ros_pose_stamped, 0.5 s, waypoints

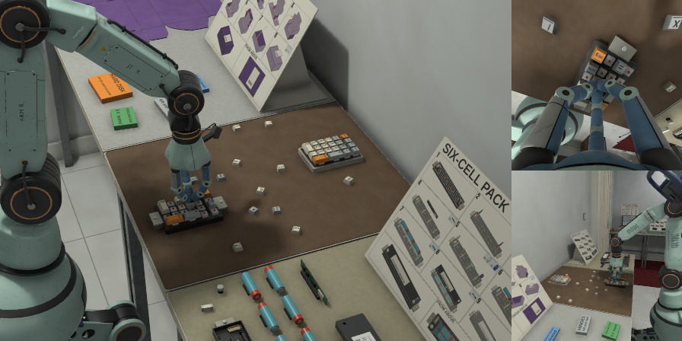R 290 -48 49, 0 -1 -100, -2 -100 1, 0, tips 0 -7 148, 7 5 148, -8 5 148. Base. Camera -119 -1418 1199, 30 74 -61, 93 -37 1
pose: {position: {x: 0.2898, y: -0.0481, z: 0.0493}, orientation: {x: 1.000, y: -0.009, z: 0.002, w: 0.006}}
gripper: {position: 0.0004}
thumb: {thumb_x: 0.0000, thumb_y: -0.0069, thumb_z: 0.1477}
index: {index_x: 0.0074, index_y: 0.0046, index_z: 0.1480}
middle: {middle_x: -0.0076, middle_y: 0.0048, middle_z: 0.1479}
base: {forward: 0.0000, left: 0.0000, turn_left: 0.000}

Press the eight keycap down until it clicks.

pose: {position: {x: 0.2896, y: -0.0482, z: 0.0407}, orientation: {x: 1.000, y: 0.024, z: 0.002, w: 0.006}}
gripper: {position: 0.0000}
thumb: {thumb_x: 0.0000, thumb_y: 0.0008, thumb_z: 0.1439}
index: {index_x: -0.0021, index_y: -0.0011, index_z: 0.1425}
middle: {middle_x: 0.0017, middle_y: -0.0008, middle_z: 0.1426}
base: {forward: -0.0001, left: 0.0000, turn_left: 0.000}
